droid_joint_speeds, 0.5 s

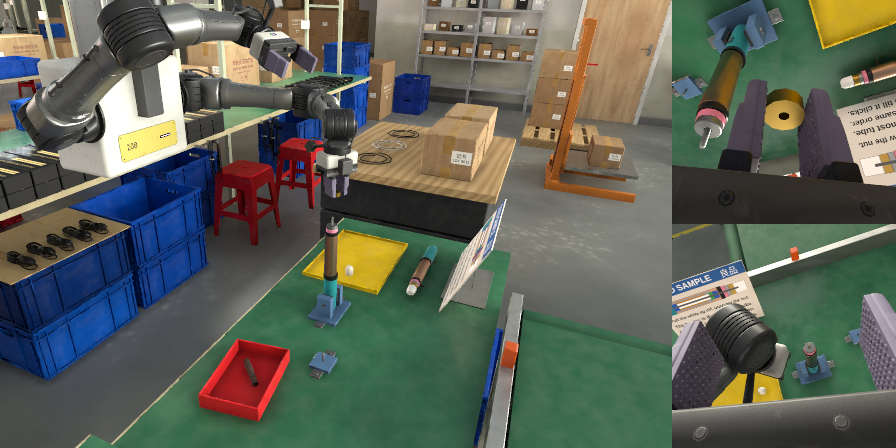R joints 123 9 -90 103 59 -101 -82, 519 37 1361, 89 -17 -42, -19 -98 0, 94. L joints 88 24 -87 81 88 -92 24, 598 101 1052, 0 0 -100, 54 84 0, 25. Torso joints 370. Base. Camera 1030 -935 1496, -34 83 -44, 92 40 3

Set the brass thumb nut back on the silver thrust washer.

[0.00, 0.00, 0.00, 0.00, 0.00, 0.00, 0.00, 0.00, -0.03, -0.48, 0.03, -0.56, -0.06, -0.01, 0.86, 0.85, 0.001, 0.000, 0.000, 0.000]
